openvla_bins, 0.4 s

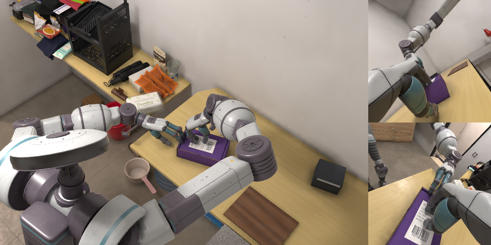R 73 79 1871, 20 68 70, -92 -11 37, 21, tips 22 37 153, 33 77 154, 9 79 154. L -47 86 1909, 66 63 40, -67 27 69, 60, tips 21 -18 153, 30 -98 155, 6 -98 155. Base. Camera 2486, 3 -63 -77

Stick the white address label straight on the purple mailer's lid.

123 127 129 128 128 128 62 128 128 128 128 129 128 128 128 128 128 128 128 128 128 128 98 128 128 128 128 128 127 128 128 128 128 128 128
